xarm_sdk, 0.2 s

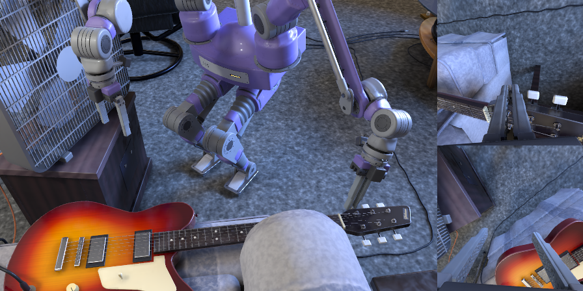R 536 70 200, 0 0 -100, 0 100 0, 80. L 273 652 34, 42 -5 -91, -66 67 -34, 6. Camera 962 802 828, -56 -49 -67, -63 78 -4
right.set_servo_cartesian([536.2, 70.0, 200.3, 180.0, 0.0, -180.0])
right.set_gripper_position(850)
left.set_servo_cartesian([273.2, 651.7, 33.6, -159.6, 14.3, -129.9])
left.set_gripper_position(62)

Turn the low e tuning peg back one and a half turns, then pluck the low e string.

right.set_servo_cartesian([536.4, 69.8, 200.3, 180.0, 0.0, -180.0])
left.set_servo_cartesian([272.8, 651.6, 31.7, -151.0, 13.0, -127.8])
left.set_gripper_position(57)
